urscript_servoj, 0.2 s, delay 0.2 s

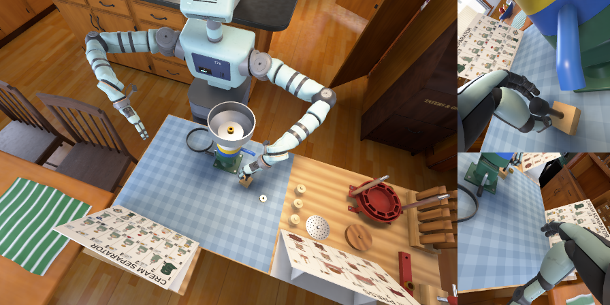R joints 77 82 -58 115 115 -62 13, 498 -202 201, 0 0 -100, 58 81 0, 81, tips 13 -30 90, 18 108 91, 3 109 93. L joints 62 89 -63 104 122 -46 -18, 510 317 104, 0 -1 -100, -64 77 0, 39, tips 13 -13 104, 20 -65 105, 5 -65 105. Torso joints 188. Base. Camera 877 321 970, -45 -12 -88, -32 95 3
servoj([1.3361, 1.4375, -1.0141, 2.0113, 1.9985, -1.0764, 0.2244]) # right
rq_move(0) # right
set_thumb([0.013, -0.030, 0.090]) # right
set_index([0.018, 0.108, 0.091]) # right
set_middle([0.003, 0.109, 0.093]) # right
servoj([1.0871, 1.5522, -1.1073, 1.8154, 2.1231, -0.8044, -0.3154]) # left
rq_move(132) # left
set_thumb([0.013, -0.013, 0.104]) # left
set_index([0.020, -0.065, 0.105]) # left
set_middle([0.005, -0.065, 0.105]) # left
set_torso([0.188])
set_base([0.000, 0.000, 0.0000])

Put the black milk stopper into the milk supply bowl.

rq_move(1) # right
set_index([0.018, 0.108, 0.092]) # right
servoj([1.0878, 1.5527, -1.1073, 1.8158, 2.1228, -0.8050, -0.3145]) # left
rq_move(171) # left
set_thumb([0.013, -0.020, 0.104]) # left
set_index([0.020, -0.058, 0.105]) # left
set_middle([0.005, -0.058, 0.105]) # left
set_base([0.000, 0.000, 0.0001])
